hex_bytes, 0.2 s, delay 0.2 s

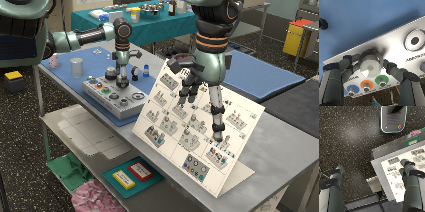R 109 372 604, 0 100 0, -34 0 94, 126, tips 0 -75 146, 12 74 147, -12 74 147. L -122 657 1309, 0 100 1, 23 1 -97, 47, tips 0 31 145, 12 -34 147, -12 -32 146. Base. Camera 736, 3 51 86, 100 -6 0

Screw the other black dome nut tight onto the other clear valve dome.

8008008008008008000008008008008008008008008008007FA7F0802809813D7EBF3800800800800800800800800800800800800
